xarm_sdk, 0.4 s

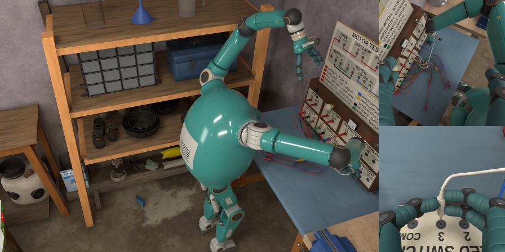R 517 -393 65, 22 -1 -98, 3 100 -1, 5, tips 0 -12 129, 12 10 129, -12 10 130. L 283 -174 612, 26 -45 -85, -93 -34 -11, 126, tips 0 75 145, 12 -74 147, -12 -74 147. Base. Camera -653 -1091 1350, 29 70 -66, 92 -38 0
right.set_servo_cartesian([517.4, -393.3, 65.0, -179.6, 12.5, 178.6])
right.set_gripper_position(35)
right.move_thumb(0.0, -12.0, 129.2)
right.move_index(11.5, 10.3, 129.5)
right.move_middle(-11.5, 10.3, 130.4)
left.set_servo_cartesian([283.4, -174.2, 612.0, -172.8, -30.9, -73.8])
left.set_gripper_position(850)
left.move_thumb(0.0, 75.1, 145.4)
left.move_index(11.5, -74.1, 146.5)
left.move_middle(-11.5, -74.1, 146.5)
base.move(0.0, 0.0, 0.0)

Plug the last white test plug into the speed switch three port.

right.set_servo_cartesian([530.8, -395.0, 55.3, -179.3, 12.5, 178.2])
right.set_gripper_position(0)
right.move_thumb(0.0, 1.0, 120.1)
right.move_index(11.5, -1.0, 122.1)
right.move_middle(-11.5, -0.2, 125.4)
left.set_servo_cartesian([282.7, -174.4, 612.5, -172.7, -31.0, -73.8])
